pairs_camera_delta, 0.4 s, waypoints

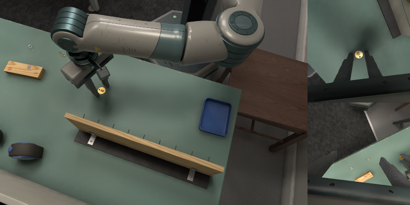R -290 -351 578, -1 39 92, 58 75 -31, 128. L -169 -45 672, -1 40 92, -65 69 -31, 33. Camera 620, 1 -39 -92

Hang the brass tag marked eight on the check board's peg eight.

R: position x=+1 y=+0 z=+0 rotation rx=+0.0 ry=+0.1 rz=+0.0 | L: position x=+0 y=+3 z=+7 rotation rx=-0.2 ry=-0.1 rz=+0.1 grip=+1
